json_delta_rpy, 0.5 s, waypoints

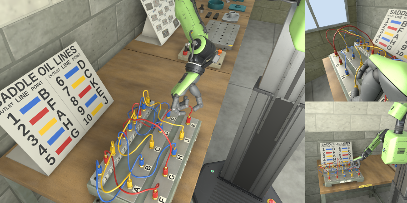R 313 -258 165, 22 51 -83, 78 -60 -16, 14, tips 17 27 106, 17 68 108, 6 44 74, -10 40 66. Base. Camera 859 -60 706, -64 -41 -65, -55 83 3

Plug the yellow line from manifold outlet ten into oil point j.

{"arm": {"position": {"x": 7.6, "y": 29.8, "z": 28.5}, "rotation": {"roll": -4.8, "pitch": 3.2, "yaw": 24.6}, "grip": 0.15, "thumb": {"thumb_x": 0.4, "thumb_y": -0.8, "thumb_z": 0.2}, "index": {"index_x": 0.2, "index_y": 0.4, "index_z": 0.0}, "middle": {"middle_x": 0.0, "middle_y": 0.1, "middle_z": -0.1}, "ring": {"ring_x": 0.0, "ring_y": -0.2, "ring_z": -0.3}}}
